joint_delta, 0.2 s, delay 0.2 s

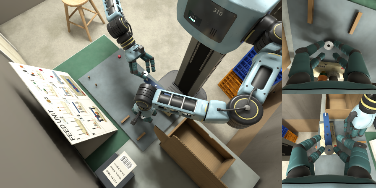R joints 65 65 -78 126 -73 46 -133, 376 -52 160, 0 77 -64, 100 0 0, 37, tips 19 -27 131, 19 27 131, -19 20 132, -19 -19 132. L joints 80 22 -96 84 -98 80 -13, 490 55 50, 0 0 -100, 23 -97 0, 21, tips 19 19 131, 19 -19 131, -19 -18 131, -19 18 131. Torso joints 740. Base. Camera 673 217 847, -28 -28 -92, -73 69 1

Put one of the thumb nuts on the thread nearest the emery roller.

R502468491496465489537501i500500500m500479491r500520492 L500500500500500500500501t500500499i500500499m500500500r500500499
